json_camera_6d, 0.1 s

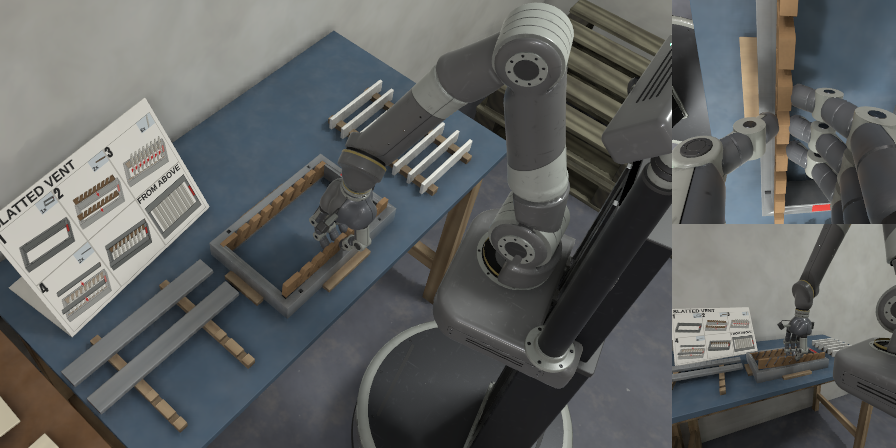R 8 29 1583, -17 55 82, -72 -63 27, 6, tips 0 -16 175, 30 12 178, 0 13 178, -30 13 178. Camera 1392, 6 -58 -81
{"arm": {"position": [0.008, 0.029, 1.583], "rotation": [-0.669, 0.549, -0.501, -0.724, -0.634, 0.273], "gripper": 0.006, "thumb": [0.000, -0.016, 0.175], "index": [0.030, 0.012, 0.178], "middle": [0.000, 0.013, 0.178], "ring": [-0.030, 0.013, 0.178]}}

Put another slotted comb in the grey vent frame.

{"arm": {"position": [0.008, 0.030, 1.585], "rotation": [-0.671, 0.565, -0.480, -0.727, -0.630, 0.275], "gripper": 0.000, "thumb": [0.000, 0.013, 0.160], "index": [0.030, -0.003, 0.171], "middle": [0.000, -0.003, 0.171], "ring": [-0.030, -0.002, 0.172]}}
